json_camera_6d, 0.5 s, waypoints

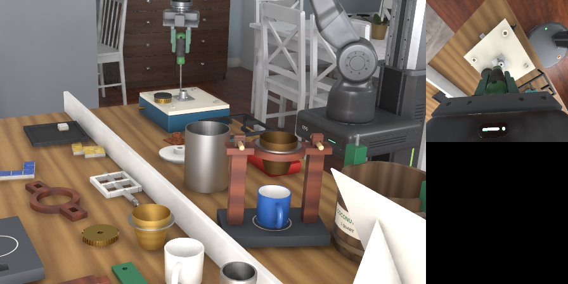R -104 -302 1944, -4 94 34, 100 6 -6, 33. Base. Camera 1403, 4 -94 -34
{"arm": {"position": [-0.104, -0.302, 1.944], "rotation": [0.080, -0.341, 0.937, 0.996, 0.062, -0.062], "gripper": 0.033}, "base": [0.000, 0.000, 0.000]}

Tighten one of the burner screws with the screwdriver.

{"arm": {"position": [-0.101, -0.300, 1.947], "rotation": [0.946, -0.078, 0.313, 0.321, 0.340, -0.884], "gripper": 0.000}, "base": [0.000, 0.000, 0.000]}
